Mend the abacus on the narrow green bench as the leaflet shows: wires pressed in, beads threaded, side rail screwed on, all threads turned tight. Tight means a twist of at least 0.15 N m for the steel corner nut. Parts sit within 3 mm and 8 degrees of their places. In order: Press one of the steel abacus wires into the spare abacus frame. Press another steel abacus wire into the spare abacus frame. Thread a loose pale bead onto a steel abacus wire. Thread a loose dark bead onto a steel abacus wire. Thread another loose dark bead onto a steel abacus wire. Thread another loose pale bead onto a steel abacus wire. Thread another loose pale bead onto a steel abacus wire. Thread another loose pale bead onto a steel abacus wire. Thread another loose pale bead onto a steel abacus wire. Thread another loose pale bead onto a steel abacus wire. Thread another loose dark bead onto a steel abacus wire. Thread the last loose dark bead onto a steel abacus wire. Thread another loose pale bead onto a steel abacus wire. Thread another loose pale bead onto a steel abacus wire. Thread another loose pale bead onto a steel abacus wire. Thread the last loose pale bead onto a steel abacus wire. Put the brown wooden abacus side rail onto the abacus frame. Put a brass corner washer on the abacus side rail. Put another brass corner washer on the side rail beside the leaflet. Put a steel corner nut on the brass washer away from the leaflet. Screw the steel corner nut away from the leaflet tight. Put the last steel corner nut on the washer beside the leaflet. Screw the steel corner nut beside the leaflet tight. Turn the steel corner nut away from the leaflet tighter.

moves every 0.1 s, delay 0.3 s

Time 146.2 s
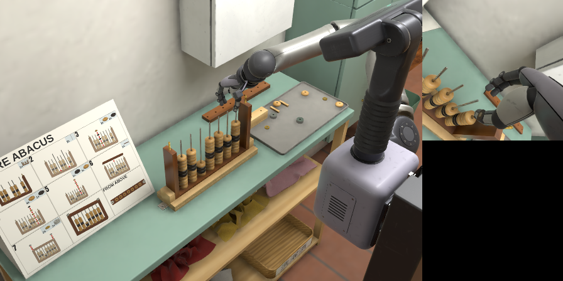C542 R518715535500600500430500572034t512516604i520563605m506563605r492534553e608658532

R541505542r500500501e544525506
R542510544e543528504
R541515545e539529502
R538519544e534530501
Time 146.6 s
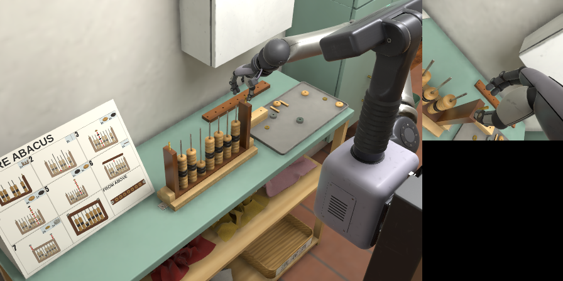C542 R530715547499600500430500572036t512515604i520563605m506564605r492534555e622663534

R537524544e529528499
R535527544e525526498
R535529543e521523497
R534530543e516522498
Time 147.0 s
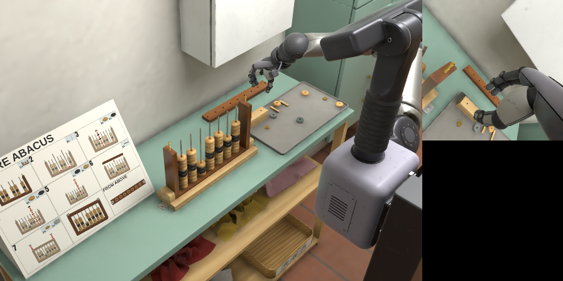C542 R544721564500600500430500572036t512515604i520564605m506564605r492534555e635674534

R534531543e513520498
R534530543e511518498
R534530543
R534530543
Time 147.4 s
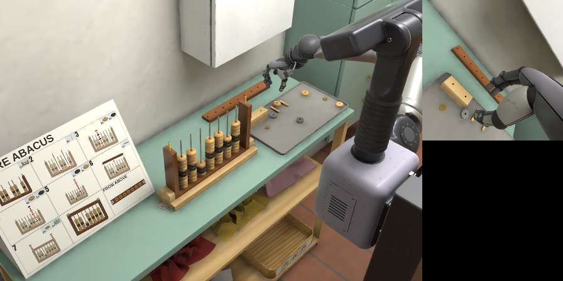C542 R557732579500600500430500572036t512515604i520564605m506564605r492534555e642682533

R533530543
R533530543
R533530543
R533529543
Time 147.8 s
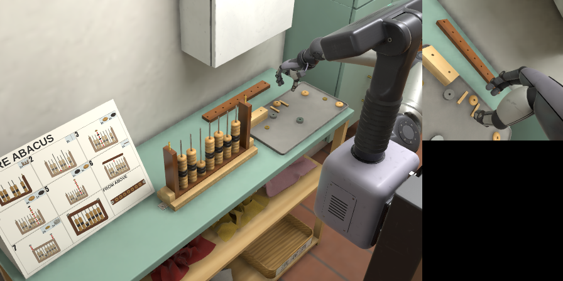C542 R569743595500600500430500572036t512515604i520564605m506564605r492534555e643686533

R533528542
R529525538
R525521532
R517515523
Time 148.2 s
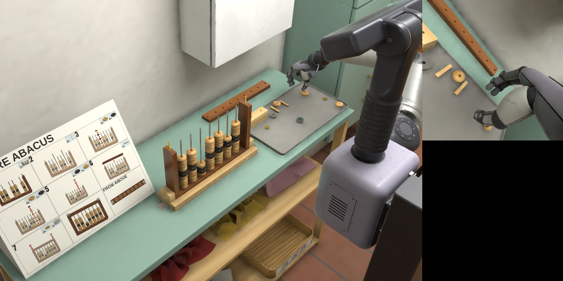C542 R582754611500600500430500572036t512515604i520564605m506564605r492534555e638689536

R511510514
R505504506
R502501502
hold
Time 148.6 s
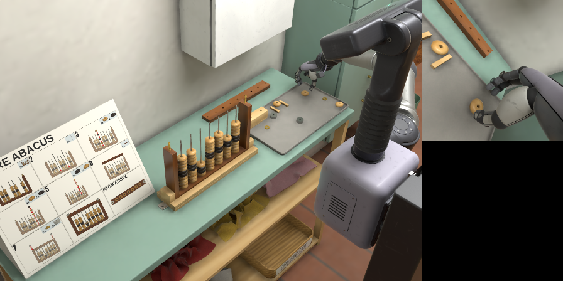C542 R589761620500600500430500572036t512515604i520564605m506564605r492534555e631694539

hold
hold
R500502499
R500506499
R499512500
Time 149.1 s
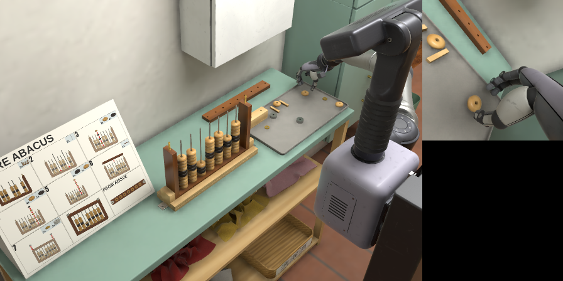C542 R590762621500600500430500572036t512515604i520564605m506564605r492534555e630694539

R499517500
R499516500
R499512499
hold
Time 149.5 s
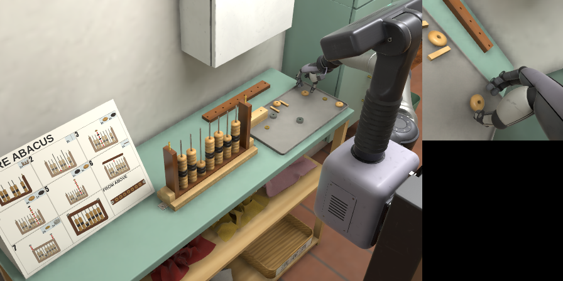C542 R589765621500600500430500572036t512515604i520564605m506564605r492534555e629696540

R500502498
hold
Rt501504500i500496500m500496500
R500499499t501505500i500495500
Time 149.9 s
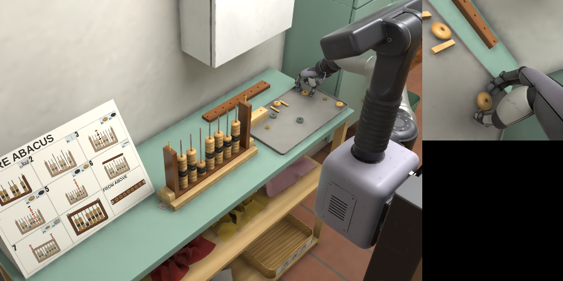C542 R589769621500600500430500572036t512515604i520564605m506564605r492534555e627698540

Ri500495500m500496500
Rt500504500i500495500m500496500
Rt500503500m500496500
Rt500501500i500499500m500499500
Rt500503499i500498499m500499499
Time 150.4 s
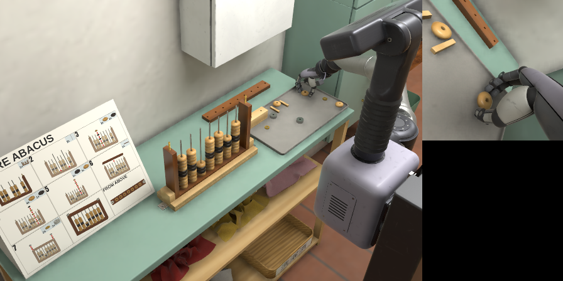C542 R589769621500600500430500572027t513520604i520559605m506560605r492534555e627698540

Rr500500498
R500498499i500498500m500498500
R500494499r500500497
R499487498
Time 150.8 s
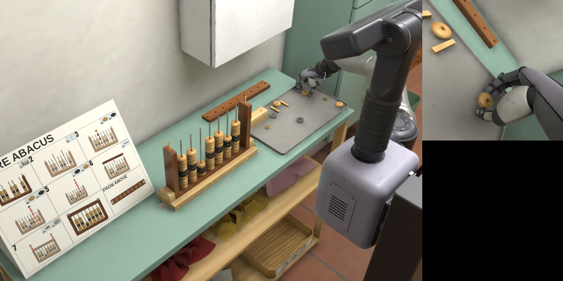C542 R589769621500600500430500572023t513521604i520556605m506557605r492534555e627698540

R498477497t500503500r500501498
R497469494i499498499
R494467486e521482493
R489469476m500498499e527483490
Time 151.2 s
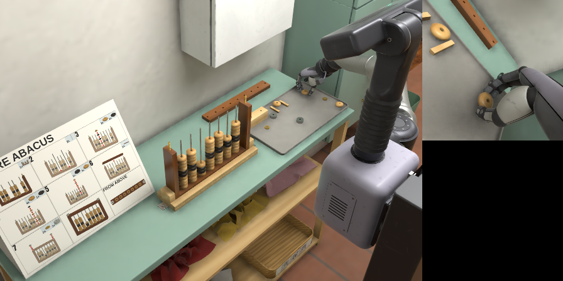C542 R589767621500600500430500572022t513522604i520556605m506557605r492534552e629696540

R483470465e532485486
R479470456t500505499i500498500m500498499r500500499e533488484
R476469450e532496484
R474469448i500497500
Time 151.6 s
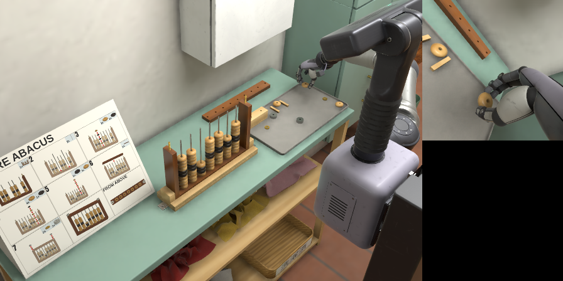C542 R587756616500600500430500572022t513521604i519555605m506557605r492535551e638690536

R474468448m500497499
R474469448r500501499
R474469448
R474469448
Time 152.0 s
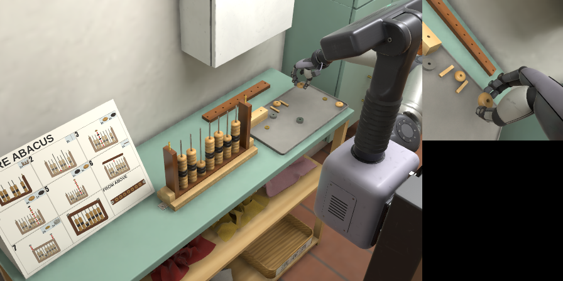C542 R578745599500600501430499572021t513522604i520555605m506557605r492535550e648689531

R474468448
R475469448
R474469447
R474469448
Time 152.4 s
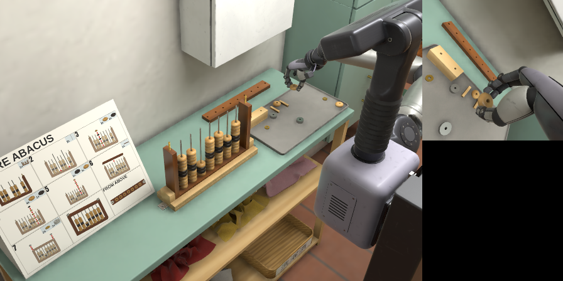C542 R569734581500600501431499572021t512522604i520555605m506556605r492536549e651690528

R473469448
R472470449
R468473450
R462478453
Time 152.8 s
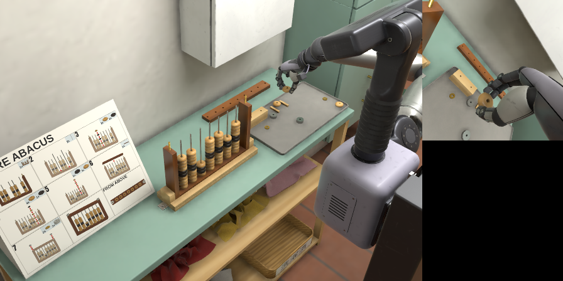C542 R558721560500600501431499572021t512522604i520555605m506556605r492536549e649684529

R454485459e455459507
R447491465499500500500e445461506
R442499472e439466504
R440504478e436473501
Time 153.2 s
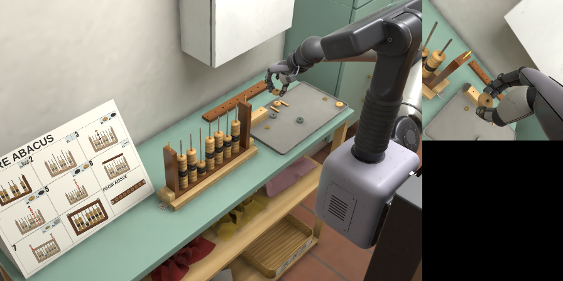C542 R548714545500600501431499572021t512522604i520555605m506556605r492536549e637670532

R445506483e442482498
R453506487e451489497
R467504490e465494497
R478502493t501505499e477497498
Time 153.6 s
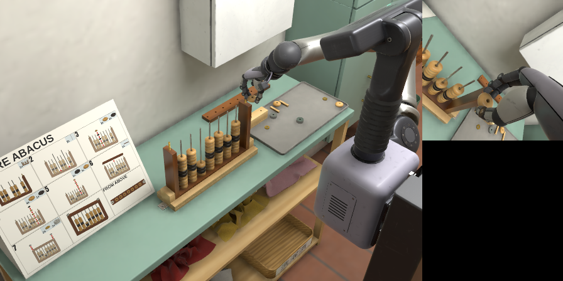C542 R527713536501600500431500572021t512522604i520555605m506556605r492536549e615660533

R489501496
hold
hold
hold
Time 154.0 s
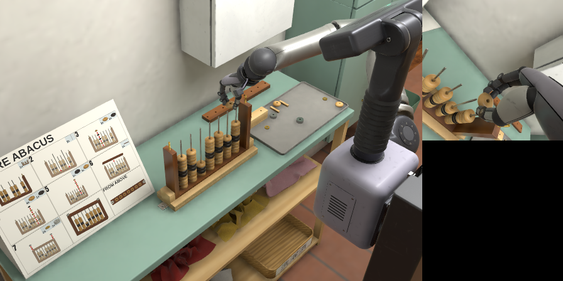C542 R516715533500600500431500572021t513522604i520555605m506556605r492536549e605658532

R500503499
R500507498
R500509498
R500508498
R500507498
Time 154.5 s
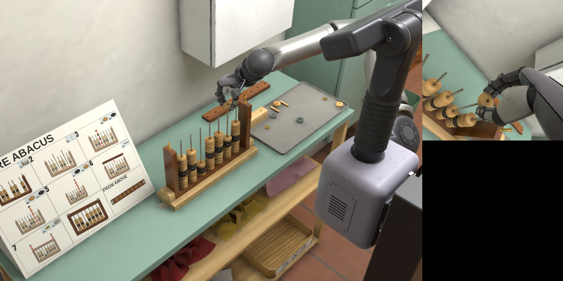C542 R515716533500600500431500572021t513522604i520555605m506556605r492536549e605658532

R500507499
R500509499
R500510499
R500511498
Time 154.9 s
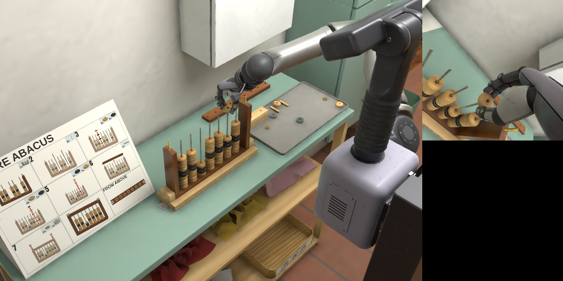C542 R515719533500600500431500572021t513522604i520555605m506556605r492536549e604659532

R499510499t501504500m499498500
R499508499t500501500i500499500m500499500
Rt500499500i500501500m500501500
R500497499t500498500i500502500m501502500
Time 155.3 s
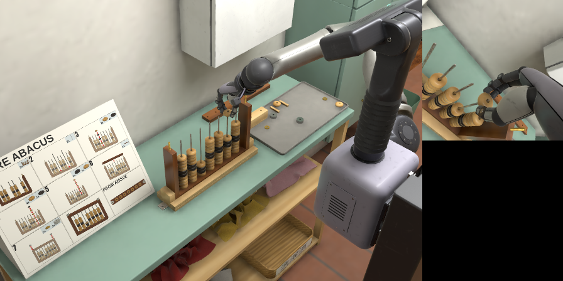C542 R515723533500600500431500572021t513522604i520555605m506556605r492536549e603660533

R500490499t500497500i500504500m500504500
R501480500t500496500i500505500m500505500
R503474502t500497500i500505500m500503500r500499503e509495498
R508475507m500502500r500499504e514498499
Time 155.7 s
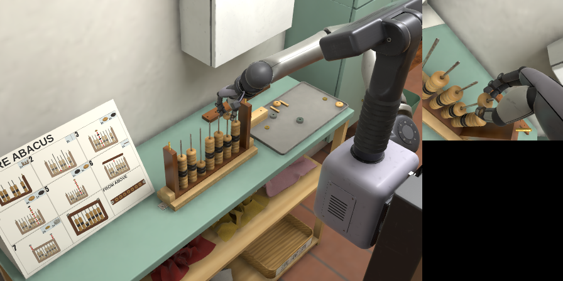C542 R515723533500600500431500572025t513520605i520557606m506558605r492536549e603660533

R514481512r500499504e519501501
R523489521r500499503e527506503
R530495529r500499502e536512505
R537500537e542518506
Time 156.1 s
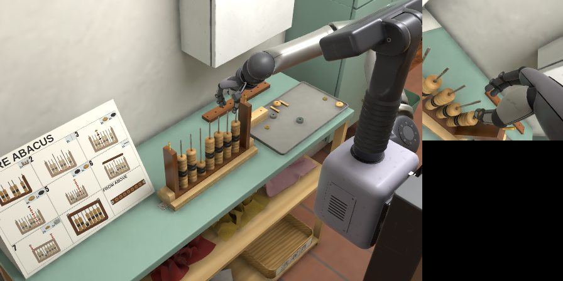C542 R517716534500600500431500572032t513517605i520562606m506562605r492535552e608659532

R541503542e545521504
R541507544r500500501e543525503
R539513545e538527501
R535520546e530527501
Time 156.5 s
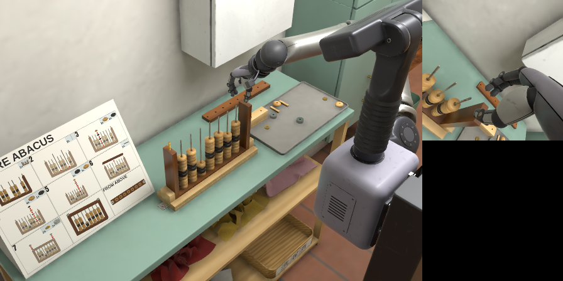C542 R528714545500600500431500572033t513517605i520562606m506562605r492534555e622664534

R530527546e523525501
R526534545e517523501
R522538544
R520540544
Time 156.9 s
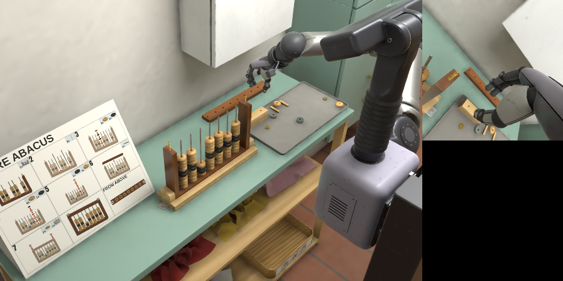C542 R543721564500600499430500572033t513517605i520562606m506562605r492534556e634674534

R518540543
R518541543
R518541542
R518541542
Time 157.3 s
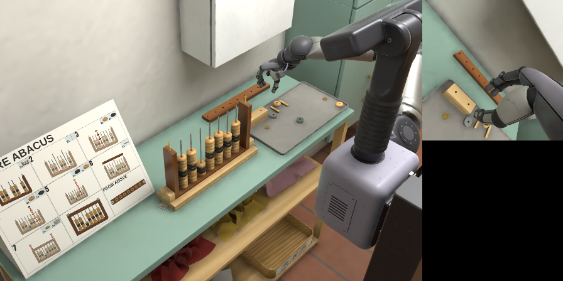C542 R550733578500600499430500572033t513517605i520562606m506562605r492534556e636680535

R518540541
R516536537
R513529531
R509521522
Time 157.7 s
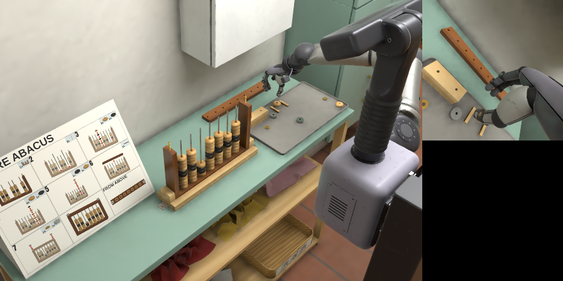C542 R557748593500600499430501572033t513517605i520562606m506562605r492534556e632684538

R506513514
R503506507
hold
hold
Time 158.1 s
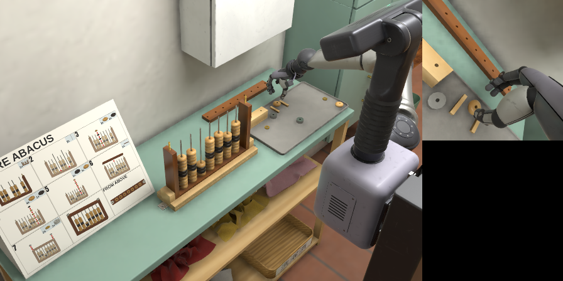C542 R561759604500600499431500572033t513517605i520562606m506562605r492534556e627688540

hold
R500503499
R500507500
R500511500
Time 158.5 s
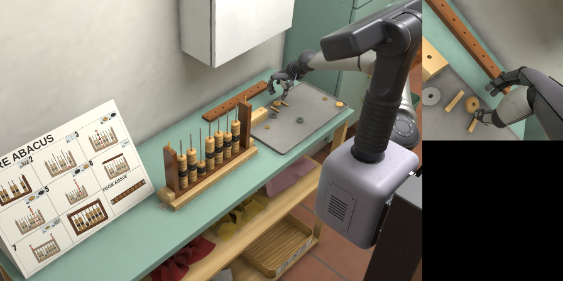C542 R562760606500600500431500572033t513517605i520562606m506562605r492534556e627688540

R500511500
R500511499
R500509499
R499508499
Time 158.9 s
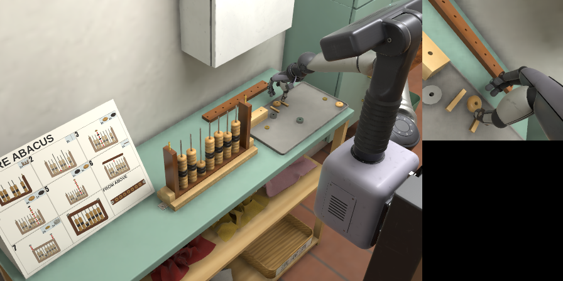C542 R562763606500600500431500572033t513517605i520562606m506562605r492534556e626690540

R500506499
R500504498
hold
R503500495e507501498
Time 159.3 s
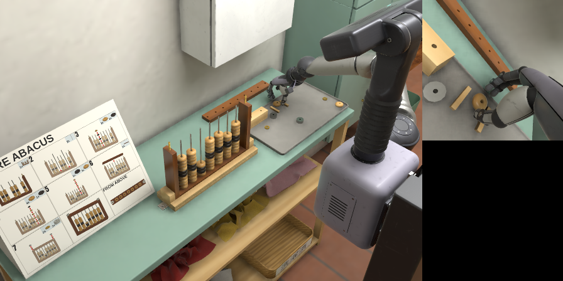C542 R562767606500600500431500572033t513517605i520562606m506562605r492534556e625691541

R506499493e510501498
R509499490e514500497
R509499490
R506500492
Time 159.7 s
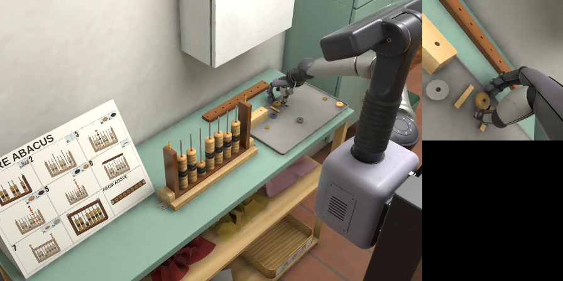C542 R563767605500600500431500572033t513517605i520562606m506562605r492534556e626691540

R502501496
R499503499
R498504501
R498504501
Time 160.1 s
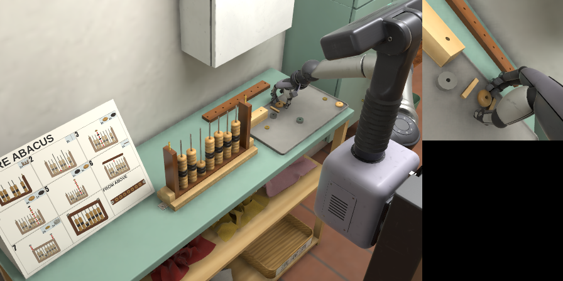C542 R565768602500600500431500572033t513517605i520562606m506562605r492534556e630691539

hold
hold
Rt500504500i500495500m500496500
Rt500505500i500494500m500495500
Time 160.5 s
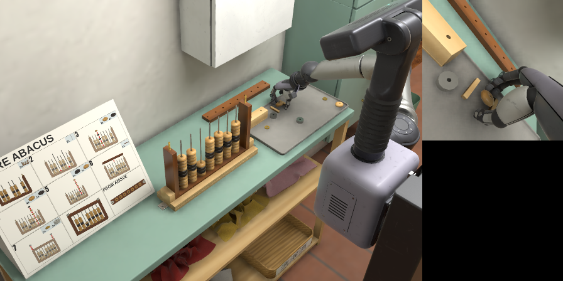C542 R565769603500600500431500572033t513517605i520562606m506562605r492534556e628691540

Rt500505500
Rt500502500i500498500m500499500
Rt500506499i500496499m500498499r500500498
hold
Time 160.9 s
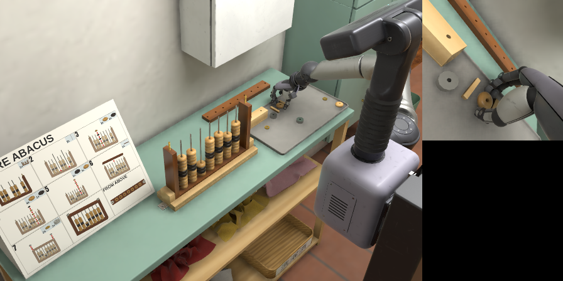C542 R565769603500600500431500572024t513521605i520557606m506558605r492534556e628691540

R500498499m500497500r500500497
R500494499
R499488499t500505499r500500498
R498478497t500504499r500500498
R497469495r500501498
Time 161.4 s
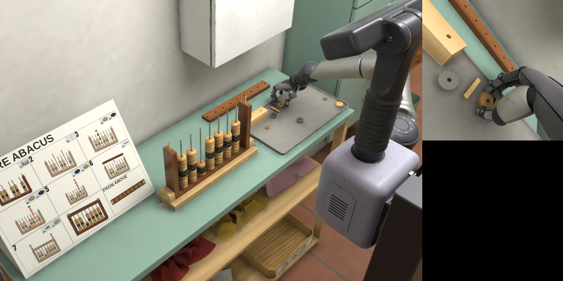C542 R565769603500600500431500572022t513522604i520556605m506557605r492534553e629691540

R493464488
R487462480
R480461471
R475459465e508488495
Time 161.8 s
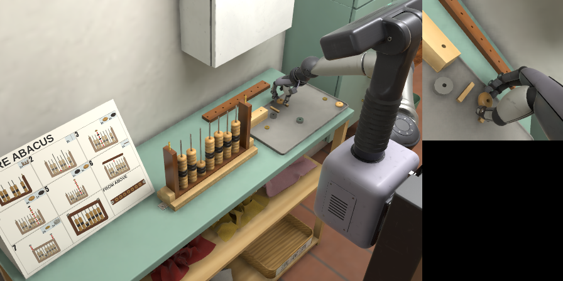C542 R564761602500600500431500572022t513522604i520556605m506557606r492534551e632688538

R473458461
R472458459t501504499m499497498
R472458458t501505499i499497499
R471458458
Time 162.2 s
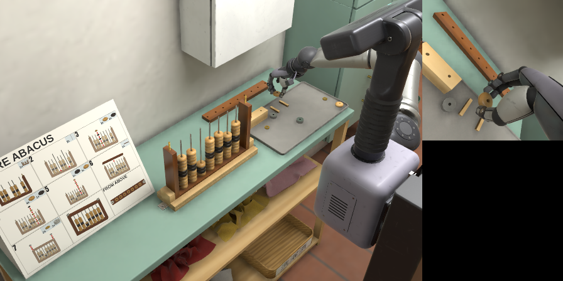C542 R557747592500600500431500572022t513522604i520556605m506557606r492535551e635683537

R471457459t500506499i499497500r500501499
R471457459
R472458459e485479498
R472458458e481479498
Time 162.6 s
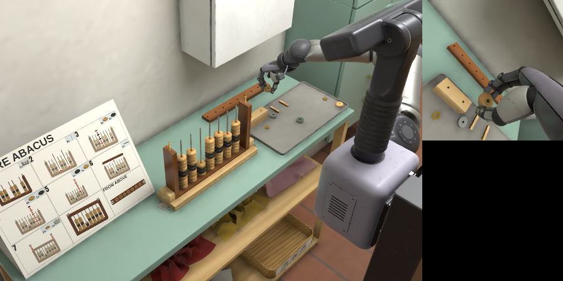C542 R547732578500600500431500572021t513522604i520555605m505556604r492535550e633676536

R472459458
R471461458
R470469457
R470479456
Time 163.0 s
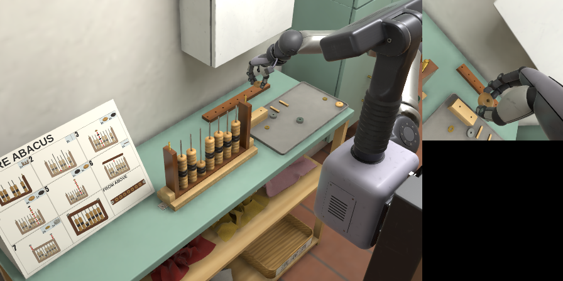C542 R537717564500600500431500572021t513522604i520555606m505557604r492536550e627668535

R470493456t499504499i500498499m501498500e470482494
R471505457t499505499e468487495
R473516461m500497500e469492497
R478521468e472495497
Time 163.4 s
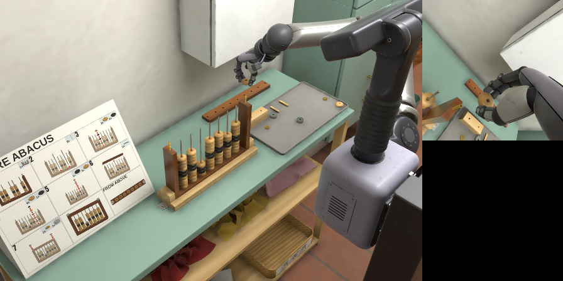C542 R526707549500600500431500572021t513522604i520555606m505557604r492536550e617659532

R484519477e479498498
R490514484e485500499
hold
R498502496
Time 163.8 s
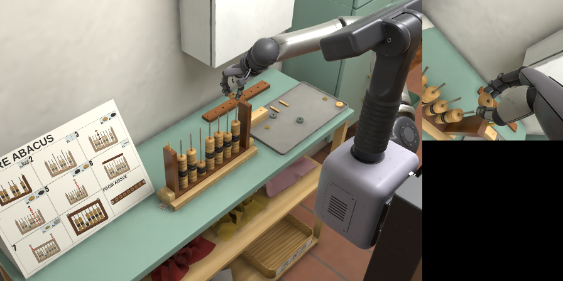C542 R517713536500600500431500572021t512522604i520555605m505557605r492536550e607657531

hold
hold
R499503498
R499506497
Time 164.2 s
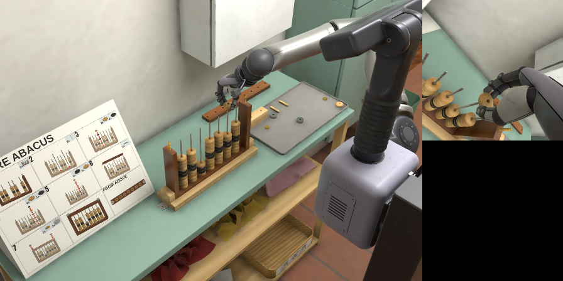C542 R515715533500600500431500572021t512522604i520555605m505557605r492536550e605657531

R499509497
R500508497
R500508498
R500507499
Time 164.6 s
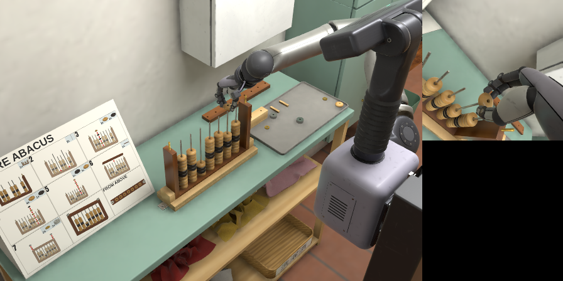C542 R515717533500600500431500572021t512522604i520555605m505557605r492536550e604657531

R500509499
R500510499
R500511499
R499510499t501504499
